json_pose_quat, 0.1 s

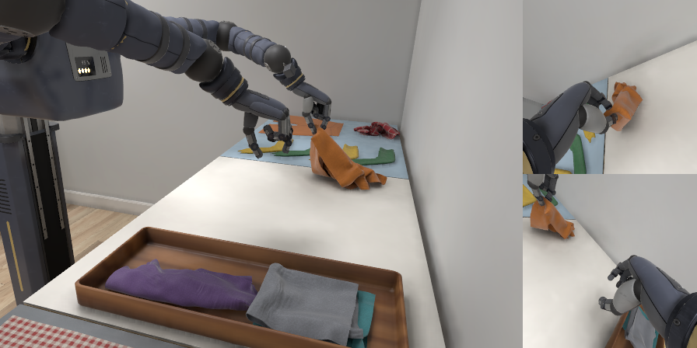R 545 -15 183, 13 14 -98, 89 41 18, 24, tips 15 20 124, 15 74 125, 6 44 74, -10 40 66, -21 39 60. L 590 318 155, 9 -1 -100, -94 -34 -8, 0, tips 17 -39 123, 17 -54 124, 6 -45 62, -10 -43 56, -22 -42 51. Base. Camera 725 -741 401, -25 91 -34, 96 28 4
{"right": {"position": [0.545, -0.015, 0.183], "rotation": [0.019, 0.533, 0.841, 0.095], "gripper": 0.024, "thumb": [0.015, 0.020, 0.124], "index": [0.015, 0.074, 0.125], "middle": [0.006, 0.044, 0.074], "ring": [-0.010, 0.040, 0.066], "little": [-0.021, 0.039, 0.060]}, "left": {"position": [0.590, 0.318, 0.155], "rotation": [0.021, -0.817, 0.575, -0.038], "gripper": 0.000, "thumb": [0.017, -0.039, 0.123], "index": [0.017, -0.054, 0.124], "middle": [0.006, -0.045, 0.062], "ring": [-0.010, -0.043, 0.056], "little": [-0.022, -0.042, 0.051]}, "base": [0.000, 0.000, 0.000]}

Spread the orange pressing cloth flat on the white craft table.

{"right": {"position": [0.545, -0.016, 0.183], "rotation": [0.019, 0.532, 0.841, 0.094], "thumb": [0.015, 0.019, 0.124], "middle": [0.006, 0.043, 0.074]}, "left": {"position": [0.586, 0.300, 0.183], "rotation": [0.024, -0.796, 0.603, -0.041], "thumb": [0.017, -0.052, 0.118], "index": [0.019, -0.042, 0.119], "middle": [0.006, -0.045, 0.063], "ring": [-0.011, -0.043, 0.056]}}
